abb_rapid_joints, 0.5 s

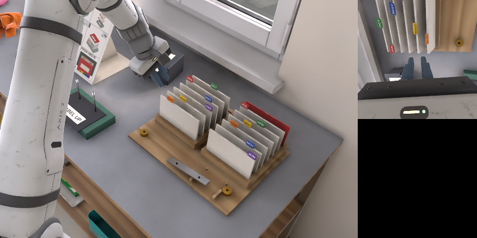R joints -21 37 98 -34 33 -31, 661 165 159, 37 -18 -91, -91 15 -39, 16. Torso joints 480. Camera -30 -309 826, 62 36 -70, 56 -83 6
MoveAbsJ [-21.5,36.7,98.3,-33.8,32.8,-31.1], vmax, fine, tool0;
g_MoveTo 15.8;
Set_torso [480.3];

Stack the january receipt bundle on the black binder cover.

MoveAbsJ [-8.1,48.2,72.7,-3.5,55.0,-69.8], vmax, fine, tool0;
